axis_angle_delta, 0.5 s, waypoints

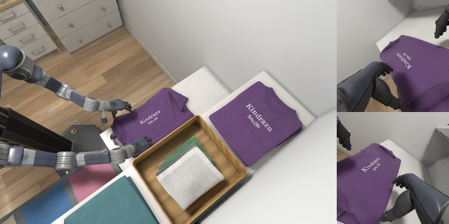R 622 -94 105, -2 9 -100, 81 58 4, 90, tips 15 -6 124, 21 99 126, 4 99 126, -12 99 122, -28 98 106. L 504 102 105, 7 -6 -100, -90 -44 -4, 90, tips 15 6 124, 21 -100 125, 4 -99 125, -13 -100 122, -28 -99 105. Base. Camera 784 -363 1286, 0 37 -93, 100 -2 0

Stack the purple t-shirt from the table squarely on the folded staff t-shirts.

right position: 0.8 1.0 -6.9; rotation: -0.46 0.14 0.88 3.3; gripper: 9.0; thumb: 0.0 0.0 0.0; index: 0.0 0.0 0.0; middle: 0.0 0.0 0.0; ring: 0.0 0.0 0.0; little: 0.0 0.1 0.0
left position: 0.2 -0.9 -7.1; rotation: -0.09 0.57 0.82 5.2; gripper: 9.0; thumb: 0.0 -0.1 0.0; index: 0.0 0.0 0.0; middle: 0.0 0.0 0.0; ring: 0.0 0.0 0.0; little: 0.0 0.0 0.0
base: 0.0 0.0 0.0
